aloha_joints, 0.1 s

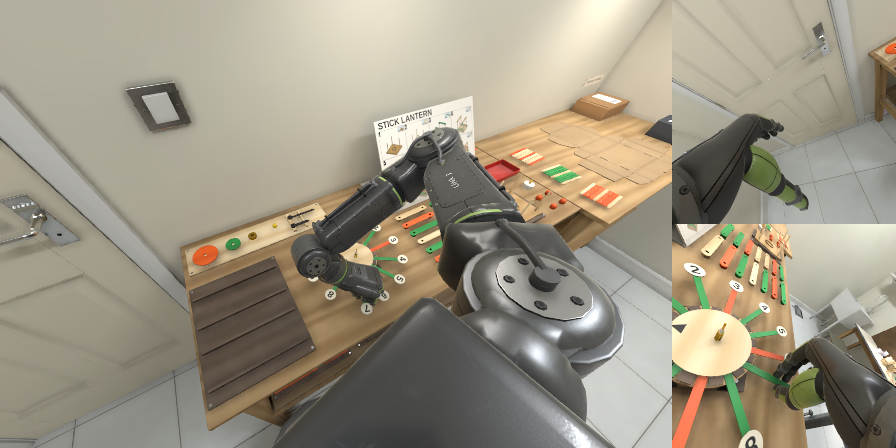R joints 80 50 -117 123 83 -102 -158, 250 -290 31, -9 -2 -100, -57 -82 7, 6, tips 15 34 124, 24 55 126, 6 57 125, -10 41 60, -22 41 54. L joints -24 74 69 113 86 -100 8, 324 494 344, 0 0 -100, -100 0 0, 96, tips 15 12 123, 21 -106 124, 4 -106 125, -13 -107 122, -28 -104 102. Torso joints 445. Base. Head -41 48. Camera 80 -50 606, 50 -44 -74, -66 -75 0
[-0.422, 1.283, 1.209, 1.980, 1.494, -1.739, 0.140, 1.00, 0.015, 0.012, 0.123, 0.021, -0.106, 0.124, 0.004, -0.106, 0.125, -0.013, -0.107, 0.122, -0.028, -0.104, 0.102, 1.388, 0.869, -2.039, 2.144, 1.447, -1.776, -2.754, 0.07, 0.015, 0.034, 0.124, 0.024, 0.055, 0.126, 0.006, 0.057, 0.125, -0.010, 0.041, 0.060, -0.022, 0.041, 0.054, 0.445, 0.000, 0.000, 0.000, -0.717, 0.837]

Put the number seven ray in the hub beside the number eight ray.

[-0.422, 1.283, 1.209, 1.980, 1.494, -1.739, 0.141, 1.00, 0.015, 0.012, 0.123, 0.021, -0.106, 0.124, 0.004, -0.106, 0.125, -0.013, -0.107, 0.122, -0.028, -0.104, 0.102, 1.388, 0.869, -2.038, 2.144, 1.447, -1.777, -2.754, 0.00, 0.015, 0.036, 0.124, 0.023, 0.053, 0.126, 0.006, 0.056, 0.126, -0.010, 0.042, 0.059, -0.022, 0.041, 0.053, 0.445, 0.000, 0.000, 0.000, -0.716, 0.837]
